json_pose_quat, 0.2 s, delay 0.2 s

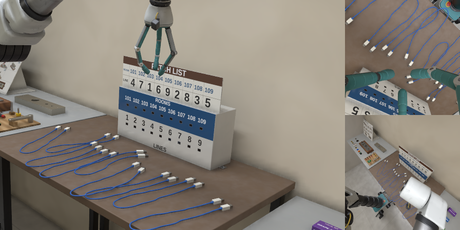R 443 -319 402, 17 19 -97, -16 97 17, 30, tips 0 -21 200, 19 11 199, -18 11 199. Base. Camera -512 -1253 646, 72 64 -28, 68 -73 7
{"arm": {"position": [0.443, -0.319, 0.402], "rotation": [0.091, -0.072, 0.989, 0.092], "gripper": 0.030, "thumb": [0.000, -0.021, 0.200], "index": [0.019, 0.011, 0.199], "middle": [-0.018, 0.011, 0.199]}, "base": [0.000, 0.000, 0.000]}

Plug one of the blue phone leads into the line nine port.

{"arm": {"position": [0.484, -0.321, 0.384], "rotation": [0.261, -0.177, 0.933, 0.175], "thumb": [0.000, -0.022, 0.200], "middle": [-0.019, 0.011, 0.199]}}
